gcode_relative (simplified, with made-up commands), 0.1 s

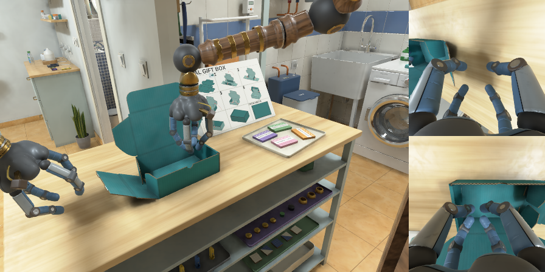R 610 -68 957, 1 1 -100, 69 72 1, 23, tips 0 -20 179, 23 0 179, 0 23 179, -23 0 179. L 605 328 951, 1 -50 -86, -72 59 -35, 69, tips 0 44 179, 44 0 179, 0 -44 179, -44 0 179. Base. Camera -68 329 1377, 75 -49 -44, -57 -82 -4

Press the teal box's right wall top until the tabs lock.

T1 G91 G1 X-2.4 Y-4.8 Z2.8 A1.1 B-0.9 C0.2 S12.6
T1 M100 (thumb) 0.0 1.9 0.0
T1 M100 (index) -1.5 0.0 0.1
T1 M100 (middle) 0.0 -1.8 0.1
T1 M100 (ring) 2.0 0.0 0.1
T2 G91 G1 X0.0 Y0.0 Z0.0 A0.0 B0.0 C0.0 S69.0
